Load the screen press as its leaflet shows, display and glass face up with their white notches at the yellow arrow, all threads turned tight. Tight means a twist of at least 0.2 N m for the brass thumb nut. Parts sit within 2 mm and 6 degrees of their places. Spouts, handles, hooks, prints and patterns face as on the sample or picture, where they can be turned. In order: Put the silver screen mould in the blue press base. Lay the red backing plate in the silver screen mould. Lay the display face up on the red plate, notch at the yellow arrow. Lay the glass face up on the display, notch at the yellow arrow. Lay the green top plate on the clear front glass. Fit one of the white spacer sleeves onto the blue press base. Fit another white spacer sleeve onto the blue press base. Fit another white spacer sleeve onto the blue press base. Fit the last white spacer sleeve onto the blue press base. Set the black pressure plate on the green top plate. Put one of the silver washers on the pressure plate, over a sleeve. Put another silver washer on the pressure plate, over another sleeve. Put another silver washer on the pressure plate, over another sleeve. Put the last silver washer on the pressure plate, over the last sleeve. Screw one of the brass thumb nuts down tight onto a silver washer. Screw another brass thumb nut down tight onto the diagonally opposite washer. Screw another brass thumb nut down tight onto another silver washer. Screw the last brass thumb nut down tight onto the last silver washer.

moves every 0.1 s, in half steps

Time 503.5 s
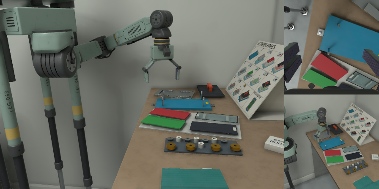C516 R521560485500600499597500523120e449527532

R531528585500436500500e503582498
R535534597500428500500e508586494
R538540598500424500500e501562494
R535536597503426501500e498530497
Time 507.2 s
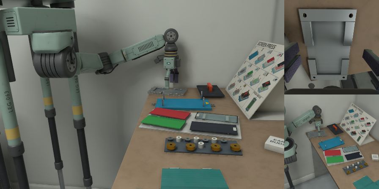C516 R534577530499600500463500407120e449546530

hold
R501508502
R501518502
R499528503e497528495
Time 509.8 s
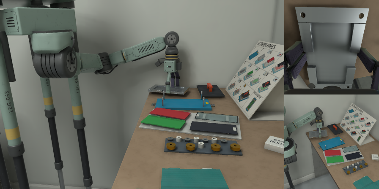C516 R535579525500600500457500410105e449545531

R507468454500550500500e503428508
R505472458500558500500e499424506
R505476461500560500500
R504480463500562500500e506446498
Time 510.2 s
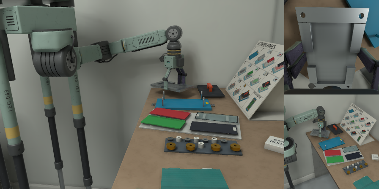C516 R537573515500600500424500435105e450531532

R502484464498560501500e508458497
R503480466500560500500e505462497
R503480466499562498500e507462495
R501484470500560500500e505474497
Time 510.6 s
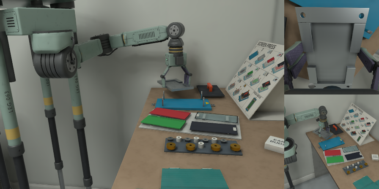C516 R537570508500600500403500477105e451522531

R501486470500560500500
R501488470500560500500
R501488470500560500500
R501488470500560500500
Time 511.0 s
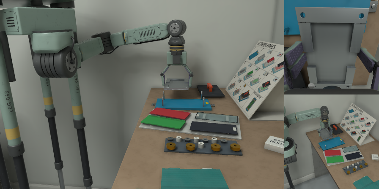C516 R538568501500600500403500523105e453521530

R501488470500560500500
R500490471500560500500e511486495
R500492471500560500500e504470495
R499492470500562500500
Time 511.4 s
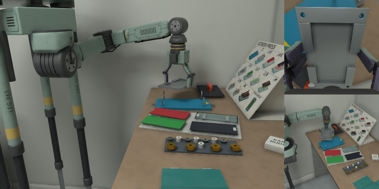C516 R538566494500600500424500564105e455518529

R500492471500560500500
R498494472500560500500
R498498472500560500500
R498500472500560500500
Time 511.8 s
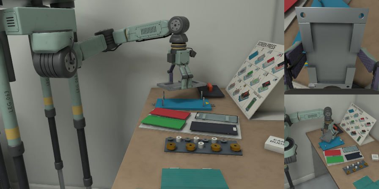C516 R537565488500600500460500592105e458518528

R499502474500560500500
R499508474499558498500
R499514477499554498500
R497518485500536500500
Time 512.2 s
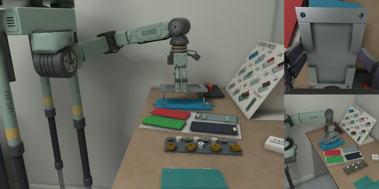C516 R537567483500600500503500600105e460520528

R499518491500520500500
R501510497
hold
hold
hold
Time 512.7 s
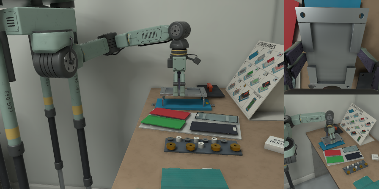C516 R537570482500600500512500599105e460522528

R500502500
R500506500
R500508500
R500508500
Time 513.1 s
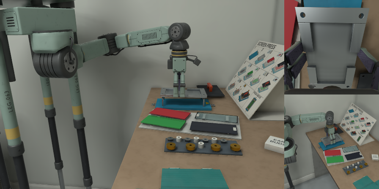C516 R537572482500600500512500599105e460522528

R500510500
R500510500
R500510500
R500508500
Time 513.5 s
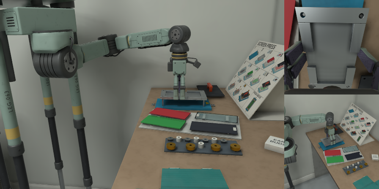C516 R537574482500600500512500599105e460524528

R500508500
R500508500
R500508500
R500508500
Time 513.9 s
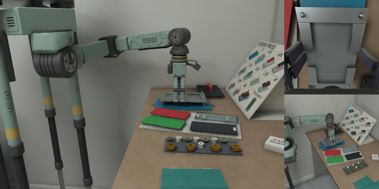C516 R537576482500600500512500599105e460525528

R500508500
R500508500
R500510500
R500510500
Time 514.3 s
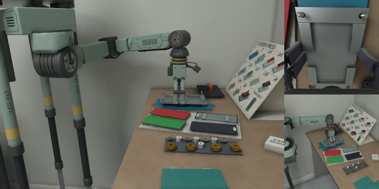C516 R537579482500600500512500599105e460526528

R500510500
R500508500
R500508500
R500508500
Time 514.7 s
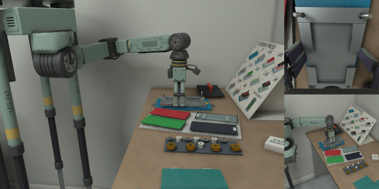C516 R537581482500600500512500599105e460527528

hold
hold
hold
R500502500501500502515
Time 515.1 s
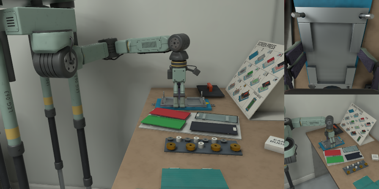C516 R537582482501600500512500599105e460528528

hold
hold
hold
hold
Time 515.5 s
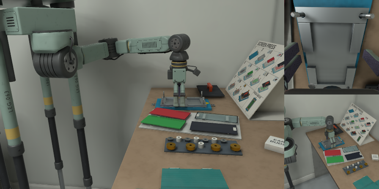C516 R537582482500600500512500599120e460527528

hold
R499496498
R499488498500502500500
R495480489499506498500
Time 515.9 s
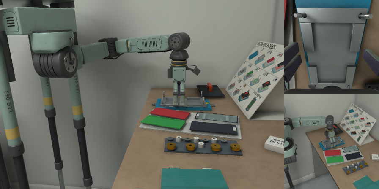C516 R537580481500600500513500599120e460527528

R489474473498510494500
R481472455497516488460e488500503
R473472436496524483460e487508506
R467474423495530482460
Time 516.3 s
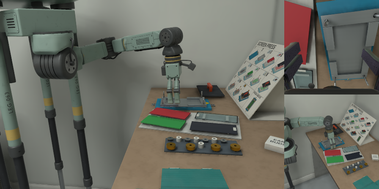C516 R532574470510599497528500596114e458527529

R466480419494530480460
R469490422493528483461
R474492438493524486500
R480498453493518490500
